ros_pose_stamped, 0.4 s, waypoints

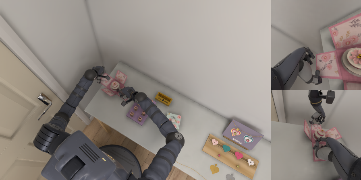R 496 133 4, -21 17 -96, 53 85 3, 0, tips 33 78 95, 29 110 121, 5 40 64, -10 38 59, -22 37 54. L 556 347 -5, -8 -3 -100, -95 -30 9, 29, tips 16 -16 107, 16 -77 108, 6 -44 74, -10 -40 66, -21 -39 60. Base. Camera 127 -157 1328, 32 18 -93, 49 -87 0
right_pose: {position: {x: 0.4958, y: 0.1327, z: 0.0038}, orientation: {x: -0.273, y: -0.953, z: -0.052, w: 0.124}}
right_gripper: {position: 0.0000}
right_thumb: {thumb_x: 0.0330, thumb_y: 0.0781, thumb_z: 0.0945}
right_index: {index_x: 0.0286, index_y: 0.1099, index_z: 0.1214}
right_middle: {middle_x: 0.0050, middle_y: 0.0398, middle_z: 0.0643}
right_ring: {ring_x: -0.0098, ring_y: 0.0375, ring_z: 0.0589}
right_little: {little_x: -0.0220, little_y: 0.0373, little_z: 0.0544}
left_pose: {position: {x: 0.5561, y: 0.3475, z: -0.0045}, orientation: {x: 0.806, y: -0.590, z: -0.024, w: 0.037}}
left_gripper: {position: 0.0294}
left_thumb: {thumb_x: 0.0157, thumb_y: -0.0160, thumb_z: 0.1068}
left_index: {index_x: 0.0160, index_y: -0.0773, index_z: 0.1079}
left_middle: {middle_x: 0.0062, middle_y: -0.0436, middle_z: 0.0742}
left_ring: {ring_x: -0.0097, ring_y: -0.0403, ring_z: 0.0661}
left_little: {little_x: -0.0213, little_y: -0.0389, little_z: 0.0596}
base: {forward: 0.0000, left: 0.0000, turn_left: 0.000}

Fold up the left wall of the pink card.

right_pose: {position: {x: 0.4945, y: 0.1306, z: -0.0039}, orientation: {x: -0.274, y: -0.953, z: -0.036, w: 0.127}}
right_thumb: {thumb_x: 0.0330, thumb_y: 0.0788, thumb_z: 0.0950}
right_index: {index_x: 0.0260, index_y: 0.0998, index_z: 0.1243}
right_middle: {middle_x: 0.0050, middle_y: 0.0398, middle_z: 0.0642}
right_ring: {ring_x: -0.0095, ring_y: 0.0379, ring_z: 0.0584}
right_little: {little_x: -0.0217, little_y: 0.0373, little_z: 0.0547}
left_pose: {position: {x: 0.5554, y: 0.3452, z: -0.0036}, orientation: {x: 0.806, y: -0.590, z: -0.025, w: 0.037}}
left_gripper: {position: 0.0289}
left_thumb: {thumb_x: 0.0159, thumb_y: -0.0164, thumb_z: 0.1060}
left_index: {index_x: 0.0161, index_y: -0.0771, index_z: 0.1079}
left_middle: {middle_x: 0.0059, middle_y: -0.0436, middle_z: 0.0747}
left_little: {little_x: -0.0211, little_y: -0.0389, little_z: 0.0602}
base: {forward: -0.0001, left: 0.0000, turn_left: 0.000}
